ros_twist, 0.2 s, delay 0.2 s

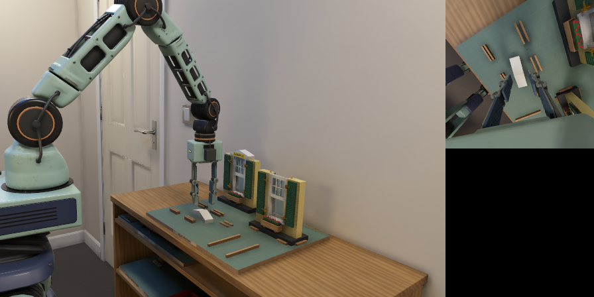R 502 47 76, 0 -1 -100, 99 -13 0, 42. Base. Camera -89 -935 451, 55 82 -18, 83 -55 3

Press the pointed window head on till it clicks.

twist: {linear: {x: -0.002, y: 0.003, z: -0.069}, angular: {x: 0.02, y: -0.01, z: 0.00}}
gripper: {position: 0.042}
cmd_vel: {linear: {x: 0.000, y: 0.000}, angular: {z: 0.00}}
